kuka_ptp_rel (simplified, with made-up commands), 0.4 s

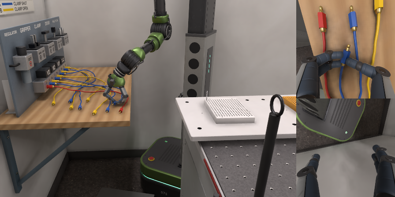R joints 1 -30 44 -23 -29 -10, 5 -217 624, 37 16 -92, 78 48 40, 126, tips 0 -75 146, 12 74 147, -12 74 147. L joints 88 -17 96 41 -60 86, 143 551 855, -6 25 -97, 97 25 0, 5, tips 0 9 125, 12 -13 131, -12 -13 131. Torso joints 799. Base. Camera -541 1504 1346, 43 -82 -37, -89 -46 -1

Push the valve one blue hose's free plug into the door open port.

L: PTP_REL {A1 -0.01, A2 -1.11, A3 6.25, A4 -1.75, A5 -3.94, A6 3.73}
L: GRIP(0.0)
L: SET_thumb({thumb_x 0.0, thumb_y 5.2, thumb_z 5.5})
L: SET_index({index_x 0.0, index_y -4.6, index_z 3.0})
L: SET_middle({middle_x 0.0, middle_y -4.2, middle_z 2.9})
